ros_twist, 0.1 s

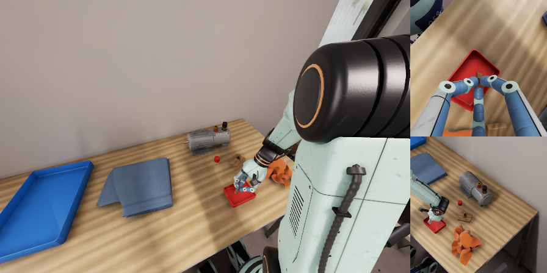R 229 -136 63, 8 41 -91, 100 -1 8, 5, tips 0 -9 146, 10 6 146, -10 6 146. Base. Head -34 40. Camera 54 163 608, 64 -42 -64, -55 -83 0

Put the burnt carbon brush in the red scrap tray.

twist: {linear: {x: 0.000, y: -0.001, z: -0.041}, angular: {x: 0.00, y: 0.00, z: 0.00}}
gripper: {position: 0.000}
thumb: {thumb_x: 0.000, thumb_y: 0.000, thumb_z: 0.000}
index: {index_x: 0.000, index_y: 0.000, index_z: 0.000}
middle: {middle_x: 0.000, middle_y: 0.000, middle_z: 0.000}
cmd_vel: {linear: {x: 0.000, y: 0.000}, angular: {z: 0.00}}
head: {pan: 0.00, tilt: 0.00}
